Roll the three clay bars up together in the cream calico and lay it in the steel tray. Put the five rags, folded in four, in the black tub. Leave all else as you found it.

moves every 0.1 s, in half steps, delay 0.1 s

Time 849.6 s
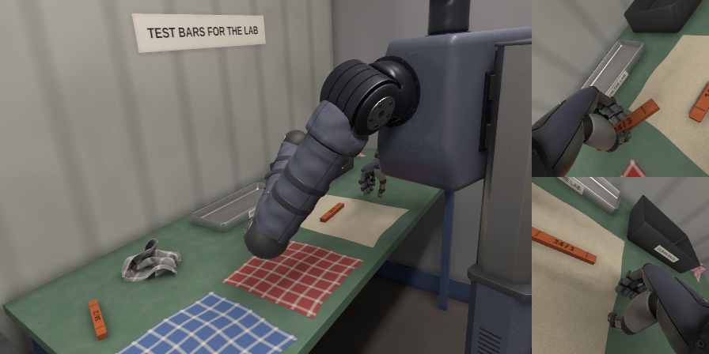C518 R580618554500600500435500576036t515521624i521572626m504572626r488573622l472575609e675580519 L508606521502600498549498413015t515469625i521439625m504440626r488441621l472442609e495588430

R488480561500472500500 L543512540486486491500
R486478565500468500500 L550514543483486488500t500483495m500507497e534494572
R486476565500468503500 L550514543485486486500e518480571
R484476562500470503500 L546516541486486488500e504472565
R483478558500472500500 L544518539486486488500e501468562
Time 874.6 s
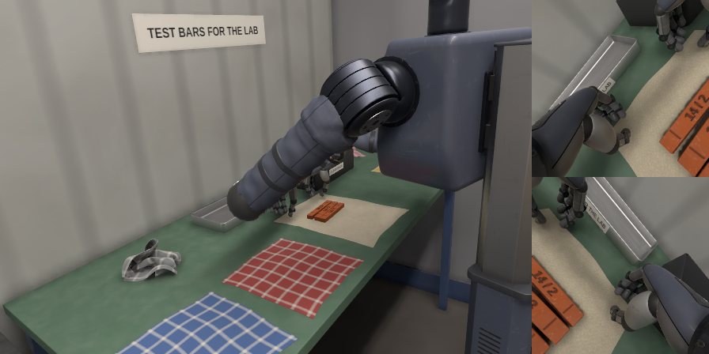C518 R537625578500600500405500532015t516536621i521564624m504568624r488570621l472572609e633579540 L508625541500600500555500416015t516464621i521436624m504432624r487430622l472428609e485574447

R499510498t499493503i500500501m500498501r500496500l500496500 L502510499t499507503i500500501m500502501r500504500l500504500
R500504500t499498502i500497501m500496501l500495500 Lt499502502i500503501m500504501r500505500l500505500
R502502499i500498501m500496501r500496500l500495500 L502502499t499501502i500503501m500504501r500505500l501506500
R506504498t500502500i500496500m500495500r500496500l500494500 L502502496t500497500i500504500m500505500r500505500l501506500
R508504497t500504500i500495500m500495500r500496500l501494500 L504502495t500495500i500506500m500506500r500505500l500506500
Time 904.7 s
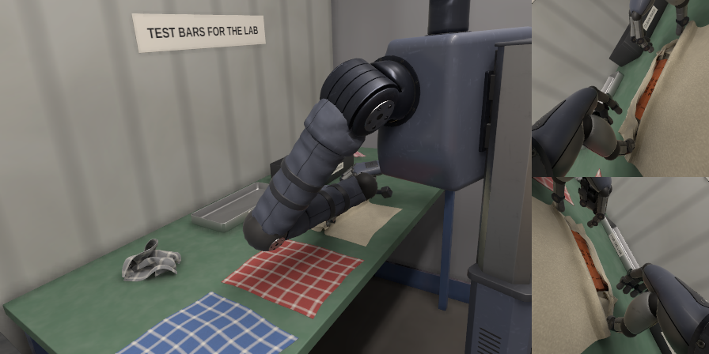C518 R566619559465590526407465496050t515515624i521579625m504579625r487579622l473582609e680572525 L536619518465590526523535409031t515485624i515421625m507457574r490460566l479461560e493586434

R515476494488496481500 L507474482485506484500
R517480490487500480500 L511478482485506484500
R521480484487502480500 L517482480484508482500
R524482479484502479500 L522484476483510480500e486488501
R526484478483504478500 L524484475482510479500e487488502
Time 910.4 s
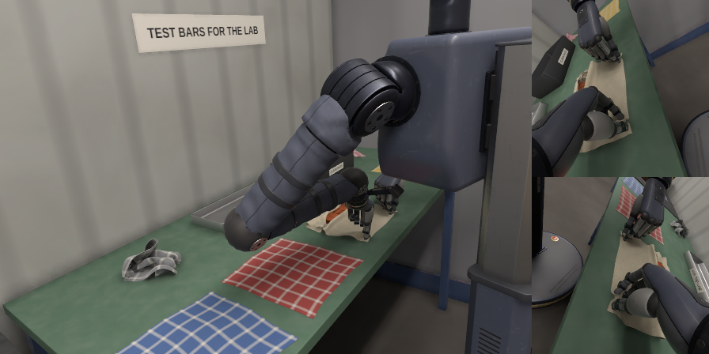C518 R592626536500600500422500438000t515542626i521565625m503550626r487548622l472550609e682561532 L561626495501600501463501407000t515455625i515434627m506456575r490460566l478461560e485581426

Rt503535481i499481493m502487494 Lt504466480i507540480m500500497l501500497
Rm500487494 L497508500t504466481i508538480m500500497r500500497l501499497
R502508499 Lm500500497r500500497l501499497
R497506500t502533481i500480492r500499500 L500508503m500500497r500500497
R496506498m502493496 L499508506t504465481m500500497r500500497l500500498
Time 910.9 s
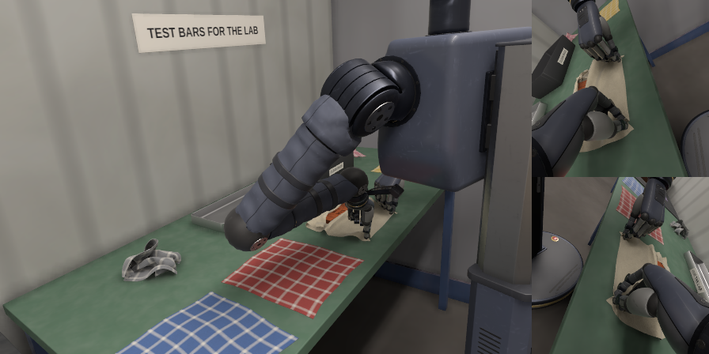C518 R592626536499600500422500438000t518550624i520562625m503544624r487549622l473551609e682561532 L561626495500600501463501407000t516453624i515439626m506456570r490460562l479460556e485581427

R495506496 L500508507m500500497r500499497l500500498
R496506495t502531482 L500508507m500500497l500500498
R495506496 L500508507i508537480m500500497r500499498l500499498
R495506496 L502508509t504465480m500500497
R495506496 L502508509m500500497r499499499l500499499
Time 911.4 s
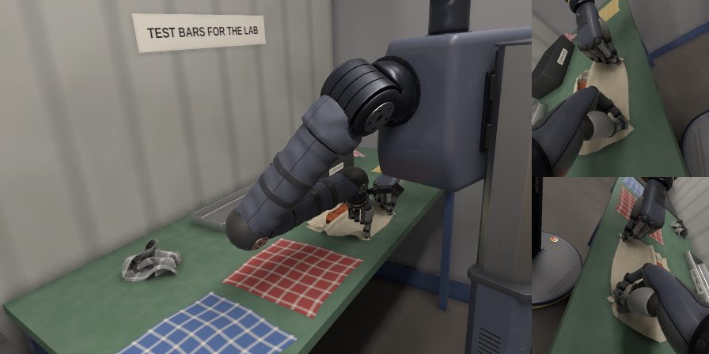C518 R590626535500600500422500438000t516555622i523563626m505538621r487548622l473551609e681562532 L562626496500600500463501407000t516453624i515439626m507456566r490459558l479460552e486581428

R496506495m500499499 L500508507m500499498l500499499
R498506497 L499508506r500499499
Rt504525485 Lm500500499r500499499
R499506498 L500508503r500498499
hold
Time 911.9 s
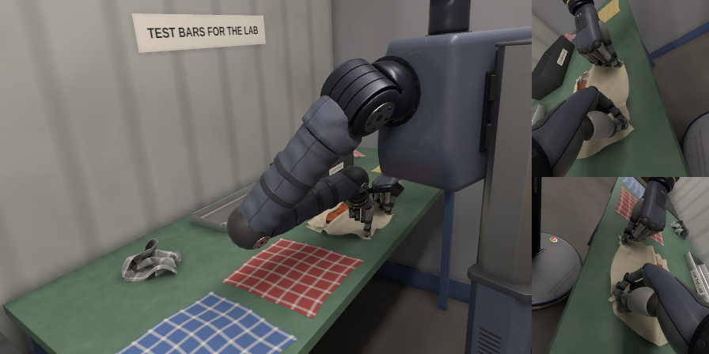C518 R589626534500600500422500438000t516557621i524562625m505539621r487548622l473551609e681563532 L562626498500600500463500407000t516453624i515439626m507455563r490458556l478458551e486582429

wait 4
R500504500 L498504501
R500500500 L497500502
R501494502 L497496502
R501490502 L498490501
R498486501 L500484500
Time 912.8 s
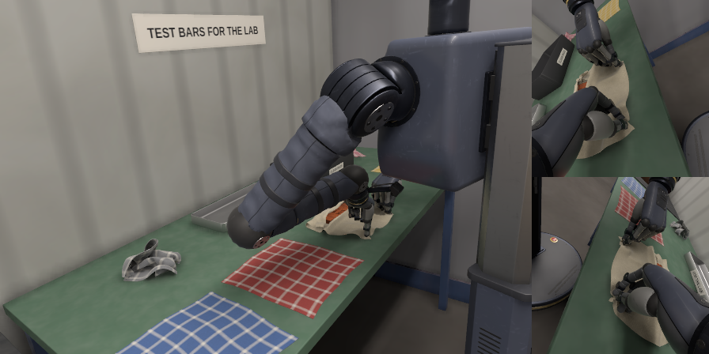C518 R589626534500600500422500438000t516557621i524562625m505539621r487548622l473551609e681563532 L562626498500600500463500407000t516453624i515439626m507455563r490457556l478458551e486582430

R498482501 L500482500
R497476502499502498500 L496478501499500498500
R496472505498504497500 L494472502498498497500
R493468508496504495500 L491468504496496495500e487486512
R492466509495506494500 L489464506495494494500e486482515
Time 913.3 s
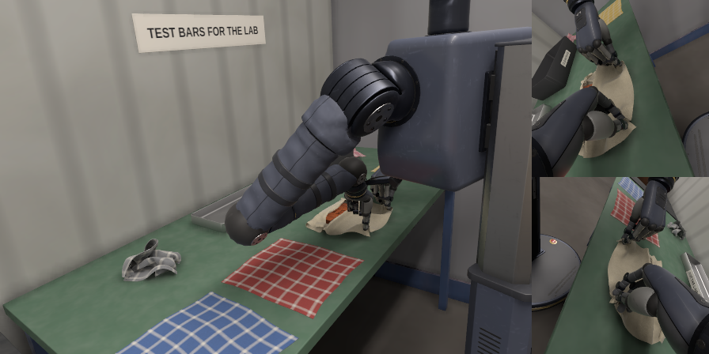C518 R589620535501600499421500439000t516557621i524562625m505539621r487548622l473551609e681561534 L561620498501600499464499407000t516453624i515439626m507455563r490457556l478458551e485580431

R492468506495506494500 L489468506495494494500
R495474504496504495500 L492476503496496495500
R497486502 L496486501
hold
hold
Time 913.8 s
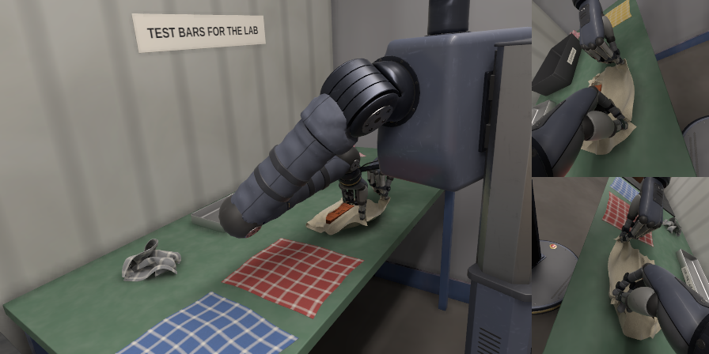C518 R587613536505600496419502442000t516558621i524563626m505539621r487548622l473551609e679560536 L559613499506600496467498405000t516453624i515439626m507455563r490457556l478458551e482577433

hold
hold
hold
hold
hold
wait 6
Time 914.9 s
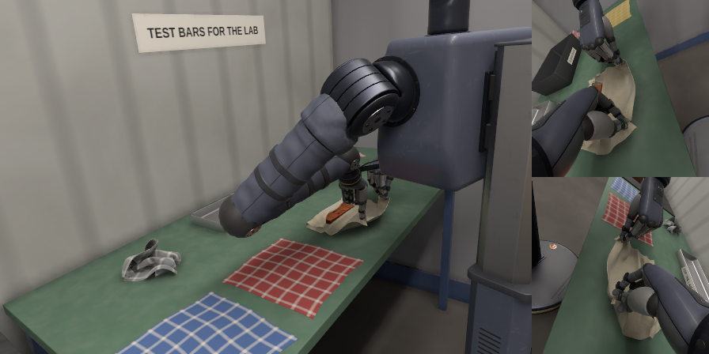C518 R587613536505600496419502442000t516558621i524563626m505539621r487548622l473551609e679560536 L559613499506600496467498405000t516453624i515439626m507455563r490457556l478458551e482577433

hold
R493484508499502498500 L494484505499498498500
R486466515499504498500 L484466509498496497500
R481454522499506498500 L475454514496496495500
R478448524498506497500 L474450515495498496500
R475450526499508496500 L472450519495498496500
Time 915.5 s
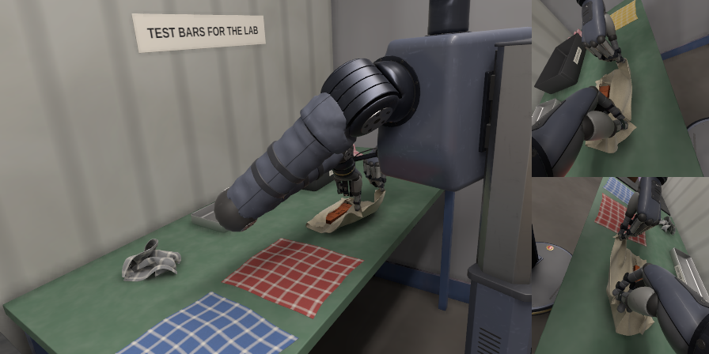C518 R585606540507600495417502444000t516558621i524563626m505539621r487548622l473551609e676560538 L556606501508599494470497405000t516453624i515439626m507455563r490457556l478458551e480574435

R470454527499508496500 L468454521495496494500
R466462528498508497500 L464460525495496494500
R460466530498510497500 L460466530494496492500
R455470534499512496500 L456472535492494493500
R453474538500514497500 L452474539492494493500
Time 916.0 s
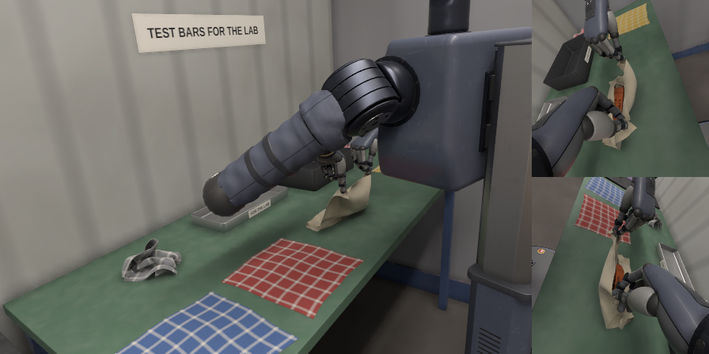C518 R575594547510599492413505451000t516559620i524563626m505539621r487548622l473551609e666561545 L546594508514598489473494404000t516453624i515439626m507455563r490457556l478458551e475566438

R452480539500514497500 L450480540492494493500
R452488536500512497500 L452488539495492494500
R455496534502510499500 L455496536495492494500
R458504534502510499500 L457504532494492495500
R458510531502510499500 L458510531495494496500
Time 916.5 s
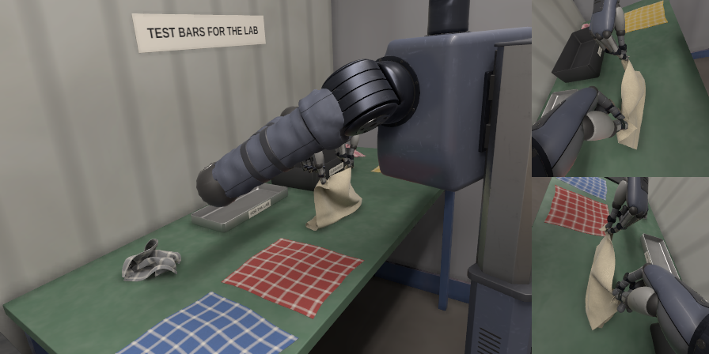C518 R563591557511599491408507461000t516559620i524563626m505540621r487548622l473551609e652562550 L534591518521597484479489403000t515453624i515439626m507455563r490457556l478458551e472561439

R458516531502510499500 L458514534495494496500
R461518532503510500500 L460518533495492496500
R462520529503510500500 L460522530495492496500
R465522526503510500500 L463524528495494496500
R466524525503508500500 L468524527495494496500e503498510
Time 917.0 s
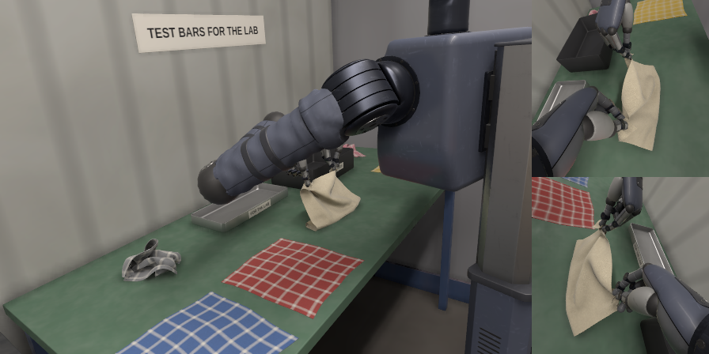C518 R552596566511599491405508470000t516559620i524563626m505540621r487548622l473551609e641563551 L523596527526595480484484403000t515453624i515439626m507455563r490457556l478458551e472561441

R471526524502508499500 L471526524495494496500e503498510
R472528523502508499500 L470530523496492498500
R473532520501508502500 L471532522496492498500
R474534519501508502500 L474534522495494496500
R476536518502508499500 L477538520495494496500
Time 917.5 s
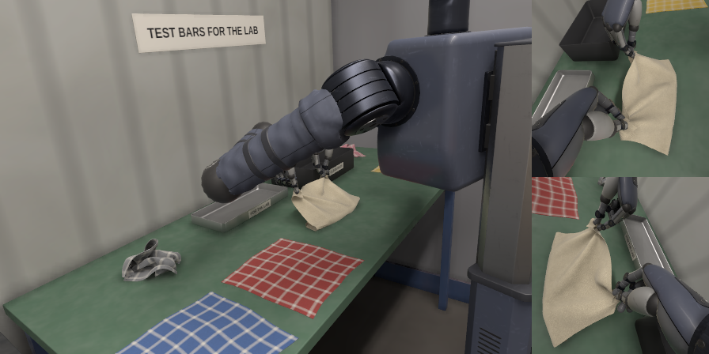C518 R544604572511599491403509478000t516559620i524563626m505540621r487548622l473551609e632565551 L515604533530593478490480403000t515453624i515439626m507455563r490457556l478458551e474561444

R479538518502508499500 L478538517496494498500
R481536514503506500500 L481536514497496500500
R486534511503504500500 L485532514498496501500
R489532508 L490530510
R492530509500502500500 L493530508
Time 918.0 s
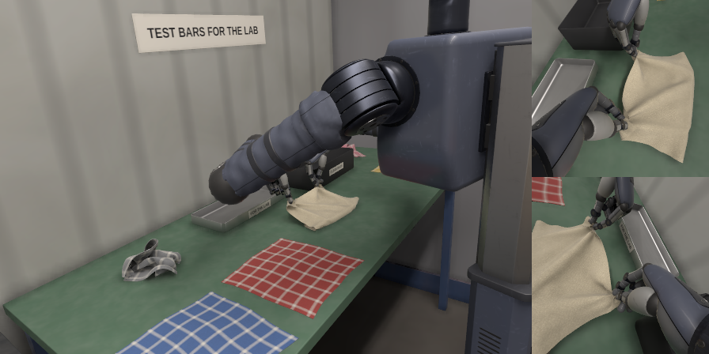C518 R539613576512599492402510483000t516559620i524563626m505540621r487548622l473551609e626567550 L510613538532591476493477403000t515453624i515439626m507455563r490457556l478458551e477564447

R493528508 L493530508500500500500
R495528506501502502500 L493528508
R495526506 L494526505
R495524504500502500500 L495524504
R495518504 L496520505
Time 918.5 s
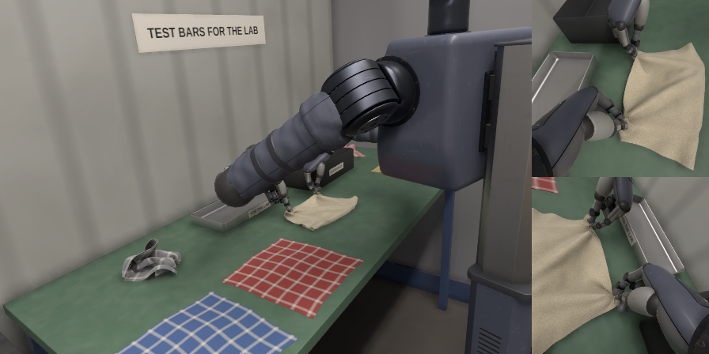C518 R537621578511599492402510484000t516559620i524563626m505540621r487548622l473551609e623569548 L508621539532591475493476403000t515453624i515439626m507455563r490457556l478458551e479566449

R498514504 L498514504
L498508501
R500502500
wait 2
Rt503522486 Lt505466481
R500500503t502509494i497485495m499505501r500505500l498504501 L497500500t503478489i505528488m500500502r500501502l500501501
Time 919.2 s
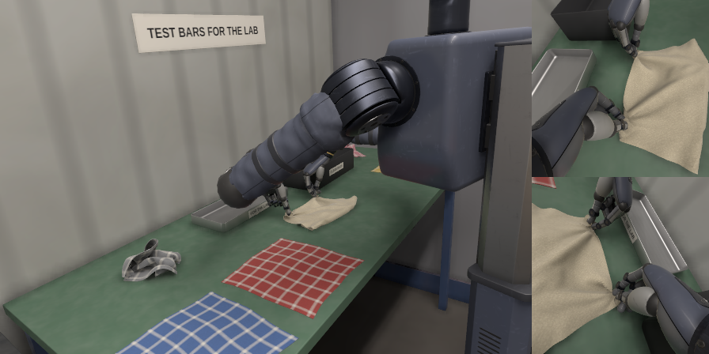C518 R537624579511599492402510485000t516559620i524563626m505540621r487548622l473551609e621569547 L508624540532591476493477403000t515453624i515439626m507455563r490457556l478458551e481567449

Rt500489501i498497498m499518504r500513500l498511501 L496500498t501503498i502508496m500501503r500502505l501501503
R500498503t500473504i499505500m500530507r500516500l500518501 Lt500520500i500493499m500501509r500504507l501503506
R498498504t500467504i497508500m499526505r500517500l501516500 L496500498t499523500i499489500r500502507l501502507
Rt499466504i497508500m500518503r501509500 L496500498t499520500i498488501
R500500503t499484501i498503500m500505499r500505500l501504499 L496500498t499508500i499495501m499500503r500500502
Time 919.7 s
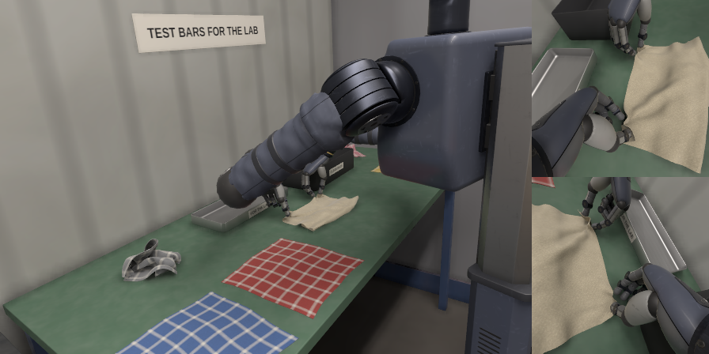C518 R537624580511599492402510485020t516532624i522568625m504566626r487567622l472569610e621569548 L507624540532591476493477403013t515472624i516433625m507456572r490460564l479461558e480567449

R500500503t499496500 L496500498t500501500r500500502
R500500503i500499500l500501500 L495498496i500501500r500500501
R498500501t500498500i501504500m500505500r500505500l500505500 L493498498t500503500i500497499m500500501
R498494501t500488500i501512500m500513500r501512500l500513500 L492494499501500502500t500507500i500493500
R498484501501502502500t500480500i500520500m500520500r501516500l501516500 L490488500504500505500
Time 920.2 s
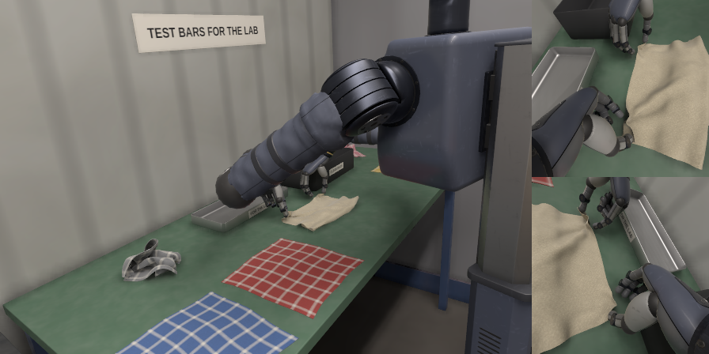C518 R536624580511599492402510485035t515522624i521572625m504572625r487573622l472575609e620569548 L506624539532591476493477403021t515478624i515428625m506456574r490460566l479461559e480567448

R500474500502504503500t500475500i500524500m500523500r500523500l500518497 L489478498507500510500
R502468499504504505500t500476499i500524499m500524500r500522500l500516495 L490470497510500513500
R502466499505506504500m500517500r500516499l500511495 L489468496511500514500
R502468499505508504500r500509499 L490470493510500513500
R502470493502510503500r500505499l499507496 L490472487508502511500
